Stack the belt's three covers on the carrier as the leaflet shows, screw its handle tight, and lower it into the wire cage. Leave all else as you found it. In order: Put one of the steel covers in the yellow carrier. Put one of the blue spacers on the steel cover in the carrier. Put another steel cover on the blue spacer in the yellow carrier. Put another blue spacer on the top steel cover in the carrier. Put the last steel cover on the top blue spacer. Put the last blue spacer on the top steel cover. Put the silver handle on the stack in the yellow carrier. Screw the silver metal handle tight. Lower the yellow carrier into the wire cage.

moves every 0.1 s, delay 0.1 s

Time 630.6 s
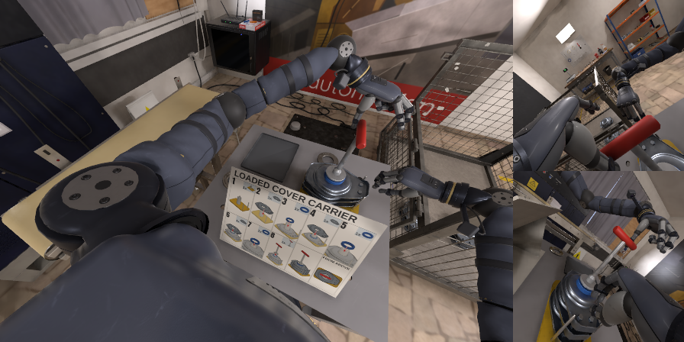C555 R599622318466588533436453561009t515535624i524560626m506559625r490540566l478539560e603606219 L588581347531594485415534539096t517512623i524398626m507398625r490460566l478461559e480569345 E538554

R498501501i500499500 L524500473501490500500t498492502
R494503505 L509499466501490500500
R489505509t500502500i499498500m500499500 L494500465500490499500
R486506512t500501500i500499500 L479500472500489499500t503498501
R485506514t500501500i500498500 L468501482500489500500
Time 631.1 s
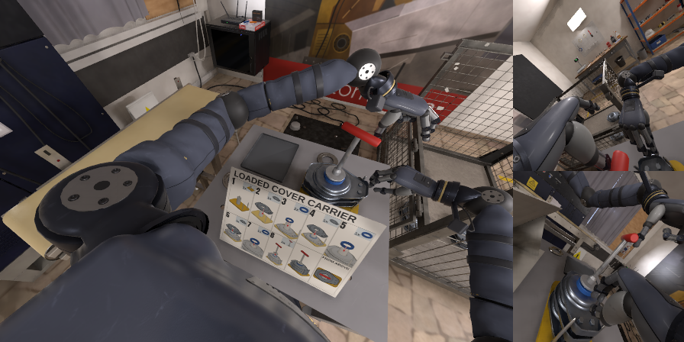C555 R595624321466588533437453561008t515535624i524558626m506558625r490540566l478539560e602606221 L594582333533594492409534523091t512504624i524398626m507398625r490460566l478461559e482568345 E538554

R486506514t500506498i500496499m500497499r500500499l501500499 L463500498499490500500t504501500
R486506513t500501500i500499500m500499500r500501500l501500500 L464500513499490500500
R486508513t501506498i499497499m500497499r500500499l500500499 L471501527500490500500t503502499e466496505
R487508512t501511497i499494498m500495498r500500497l500500498 L481501537500490500500t501503499e477495503
R490508510500501499500t500499500i500499500m501500500r500500501l500500501 L496500542500490501500
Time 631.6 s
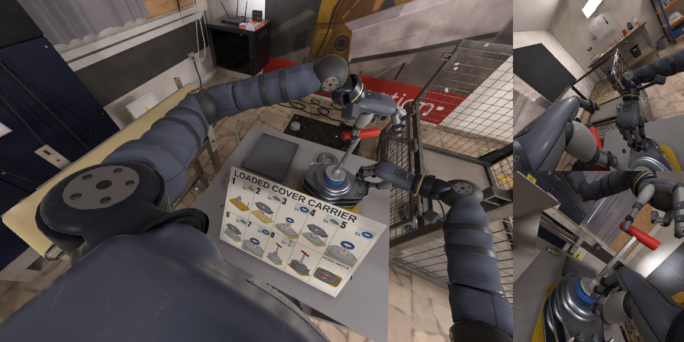C555 R588627328466588532436453561000t515541623i523554625m506555625r490540565l479539559e598607227 L577581338535594499406535505088t519501625i524398626m507398625r490460566l478461559e463568349 E538554

R492507508t499495502i501502501m500502501 L512500541500490501500t497502500
R494508506500500500500r500500502 L526500532500490500500t496500500
R496507505 L534500520500490500500t496498500
Ri500501500 L538500503500490500500t496497500
R499501500 L535499489501490500500
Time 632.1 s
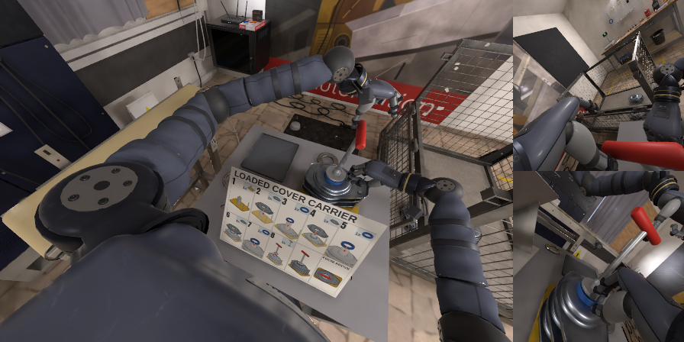C555 R584631332466588533436453561003t515538624i524555625m506556625r490540566l479539560e596608229 L587582354533594504407534486093t515506624i524398626m507398625r490460566l478461559e470567348 E538554

L526499475501489499500
L514499467501489499500
L500500466500491500500t502499501
L490500471500492500500t503500501e499502500
L486501480500494500500t504501500e496501501
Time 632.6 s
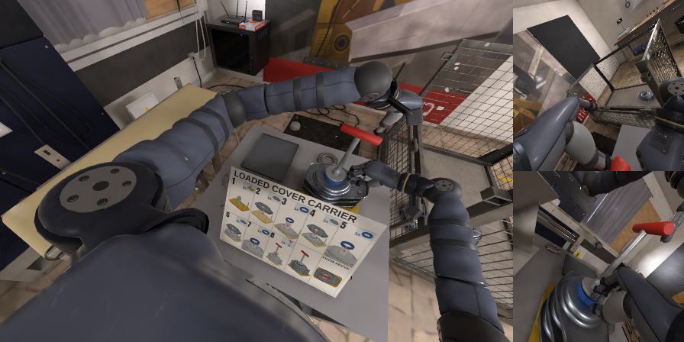C555 R584631332466588533436453561003t515538624i524556625m506556625r490540566l479539560e595609229 L595582342532594511411534470090t512503624i524398626m507398625r490460566l478461559e482567345 E538554

L488500488500496500500t504501500e495502501
L493500495500498500500t503502500e496501501
Lt502502500
hold
hold
L489500496500497500500
